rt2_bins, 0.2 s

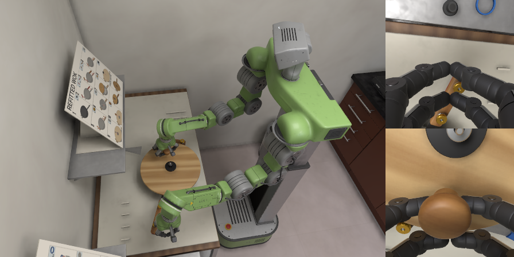R 526 -82 153, 7 -19 -98, 94 35 0, 20, tips 18 -21 131, 18 15 131, -18 8 128, -18 -9 128. L 562 345 205, 15 1 -99, 98 10 15, 0, tips 18 6 146, 18 -7 146, -18 -6 146, -18 7 146. Base. Camera 539 723 1327, -12 -62 -78, -99 16 2

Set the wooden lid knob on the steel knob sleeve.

0 134 155 134 128 127 147 246 128 128 128 128 128 128 128 128 128 128 128 128 128 128 128 128 128 128 255 128 128 128 128 128 128 128 128 128 128 128 128 128 128 128
